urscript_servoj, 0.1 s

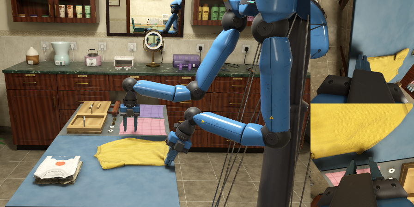R joints -1 20 81 0 -101 -89, 556 -211 62, 0 0 -100, 100 0 0, 40. L joints -36 -16 112 -15 -76 127, 382 66 26, 42 0 -91, 91 0 42, 2. Torso joints 725. Base. Camera 473 1234 644, -3 -95 -30, -100 2 2
servoj([-0.0113, 0.3460, 1.4168, -0.0041, -1.7662, -1.5603]) # right
rq_move(147) # right
servoj([-0.6243, -0.2783, 1.9584, -0.2592, -1.3253, 2.2090]) # left
rq_move(250) # left
set_torso([0.725])
set_base([0.000, 0.000, 0.0000])

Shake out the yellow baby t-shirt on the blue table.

servoj([-0.0156, 0.3406, 1.4123, -0.0042, -1.7551, -1.5559]) # right
servoj([-0.6244, -0.2786, 1.9593, -0.2587, -1.3262, 2.2091]) # left
rq_move(255) # left
